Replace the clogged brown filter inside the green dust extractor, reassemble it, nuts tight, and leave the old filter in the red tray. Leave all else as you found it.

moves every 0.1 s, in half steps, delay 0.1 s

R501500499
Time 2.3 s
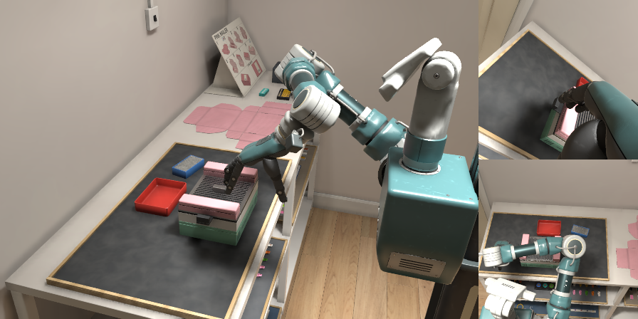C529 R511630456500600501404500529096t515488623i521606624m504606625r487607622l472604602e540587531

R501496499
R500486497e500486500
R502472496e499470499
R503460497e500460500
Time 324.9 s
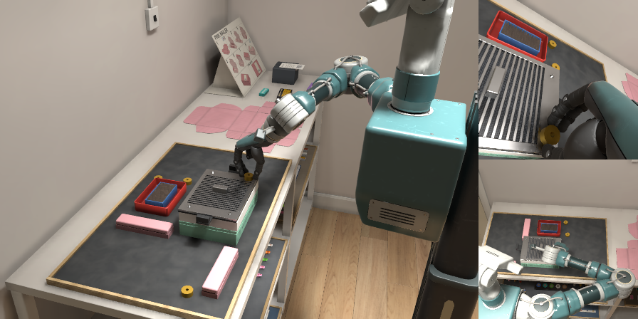C529 R510657523501600500413501549024t515525625i524564626m505563625r490543556l478542551e583603572

R497496497500406500500t500497500i500508499m501507500r500498506l501498505
R499498496499412501500t500507500i500495500m501495500r500498509l501498508
R502500496497416500500t500508500i500495500m501495500
R500502497499420501500t500507500i500495500m500495500
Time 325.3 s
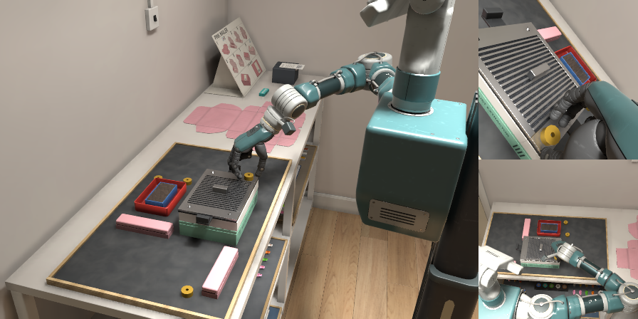C529 R510657523501600501403502475027t516525624i524568626m506567625r490540565l479539558e601600573

R500502497499422501500t499505500i500494500m500495500
R503504497500422500500i500495500m500495500
R503502497499428501500t499499500i500495500m500495500e477496502
R503502497497456500500t500503499i499498499m500498499
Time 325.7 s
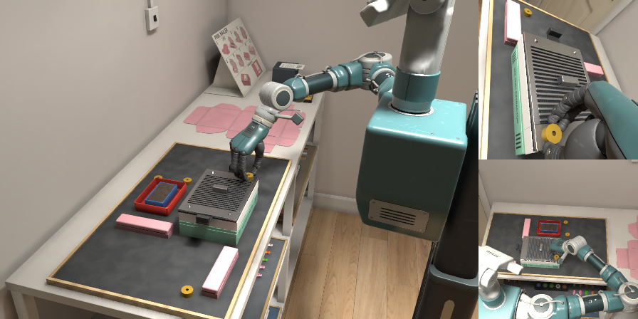C529 R509658523500600501432500427021t515527625i524564626m506563626r490540566l479539559e598600573

Rt501510497i499495498m500497498r500500498l500500498
Rt501516495i498492497m500495497r500500497l501500497
Rt502517495i499491497m500493497
R503500497503508500500r500500497l501501497
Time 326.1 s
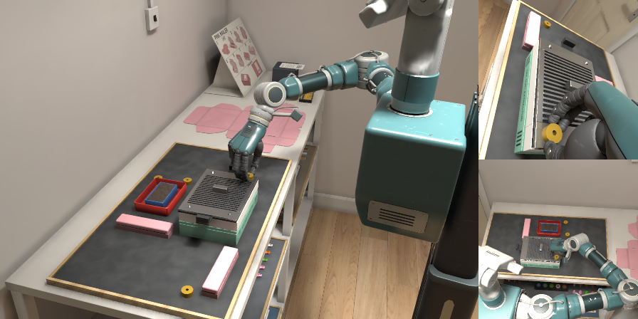C529 R510658523500600500437500423018t515530624i524564625m506563625r490540563l479539557e597600573

R502498496503536500500r500500497
R502498496500562500500l500500498
R500498497500572500500i498491498r500500497l500500498
R500498497501558501500
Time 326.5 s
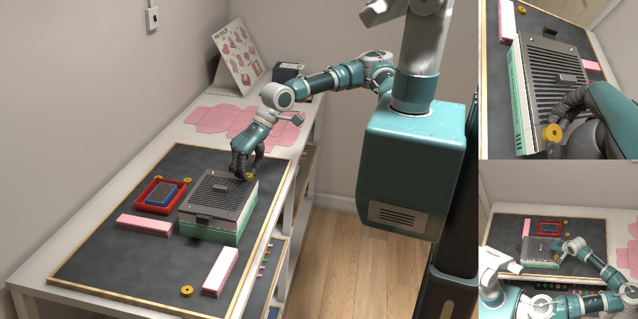C529 R510658523501600500413501451017t511531623i525563625m506563625r490540560l479539554e601599573

R500498497501540501500t508515496m499492497r500501497l500501498
R500498497501522501500t510515496l500501498
hold
Rt511516496r500501499l500501499
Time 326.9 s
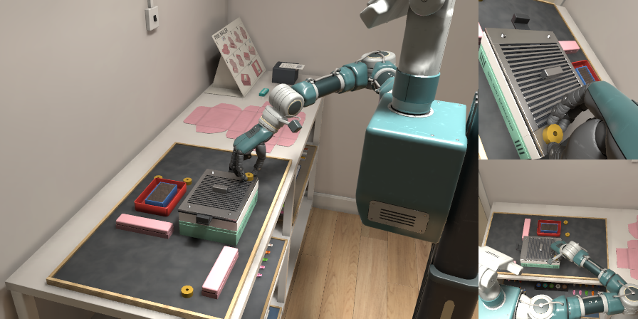C529 R510658523500600500405500468017t511530624i525562625m506563625r490541557l479541552e602600573

hold
Rt508512497i498495498m500494498
Rt502504499i499498499m500498499
Rt499500500i500501500m500501500r500499500l500499500
Rt499499500i500501500m500501500
Rt500499500i500502500m500502500
Rt500498500i500502500m500503500
Rt501495500i500507500m500506500r500500502l501500501
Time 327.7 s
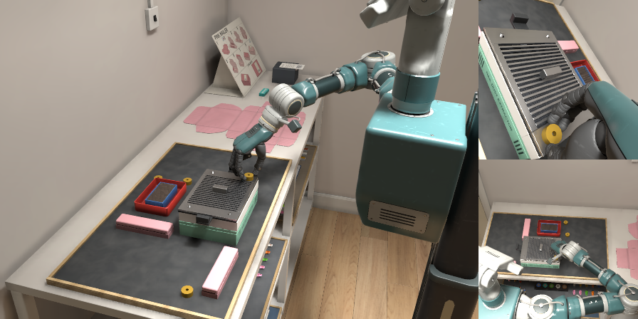C529 R510658523500600501405500468023t511527624i525565625m506565625r491541557l478540551e602600573

Rt502492500i499509500m500508500r500500504l500500503
Rt503494500i499507500r500499503l500499503
Rt502497500r500499506l500499505
Rt502500500
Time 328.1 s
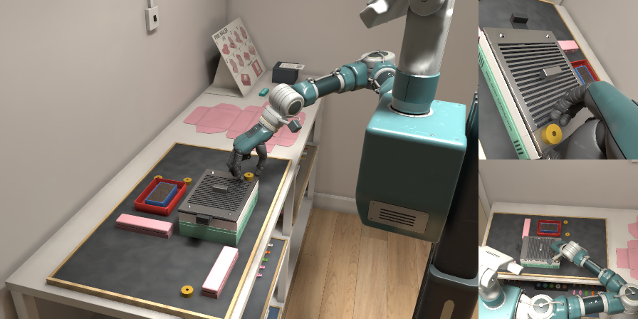C529 R510658523500600501405500469037t514520624i524573625m506573625r491540561l478539555e602600573

Rl501500504
R501498499r500500502
R501488499
R500476497t500498500i500501500m500501500r499501501l500500501
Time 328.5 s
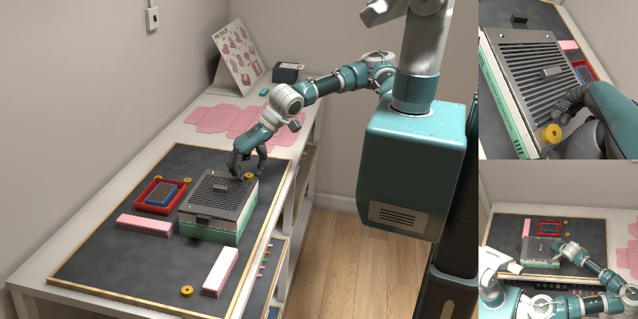C529 R510657523500600501405500469037t515521624i524573625m506573625r491540565l479539559e602599573

R497470497
R492468500
R471470510500504500500
R447476523500508500500
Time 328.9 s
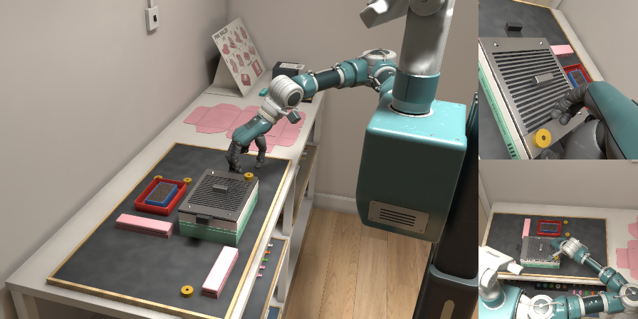C529 R507651524500600501405500470040t515519624i524574625m506574625r490540566l479539559e600598573

R421488530500512500500
R407500538500514500500e428496499
R403510540500514500500e427496495
R404516541501514501500e425502491
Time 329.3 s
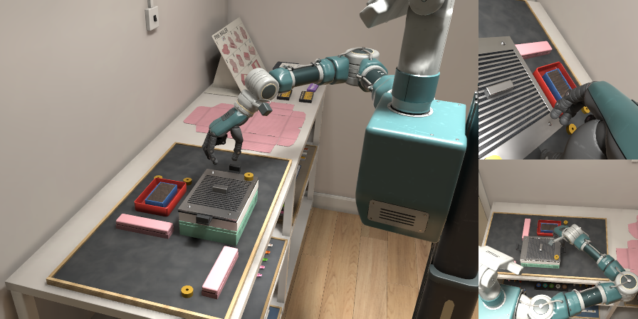C529 R490650531501600500403501478040t515519624i524574625m506574625r490540566l479539559e589597573

R405524540501516501500e427508487
R405530540501516501500
R407536538501514501500
R410542538501514501500
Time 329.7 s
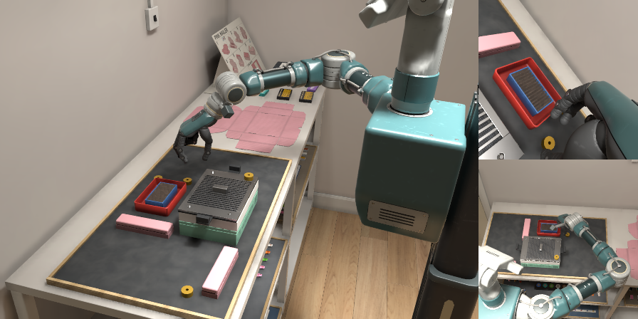C529 R466657542501600500401501490040t515519624i524574625m506574625r490540566l479539559e568600568

R411546540501514501500
R414544537501512501500e427524464
R427544530501510501500e435524463
R444544522501510501500e449526466
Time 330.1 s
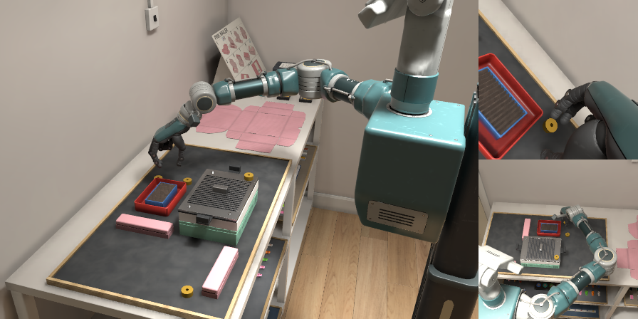C529 R450665549501600500400501498040t515519624i524574625m506574625r490540566l479539559e556604563

R464540515e460524472
R480532508501504501500
R493518504
hold
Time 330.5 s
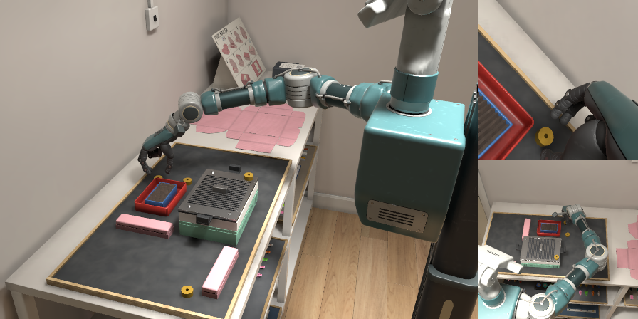C529 R442673553501600500400501502040t515519624i524574625m506574625r490540566l479539559e547608557

hold
R502498496
hold
R499506496
R499512496
R502518496
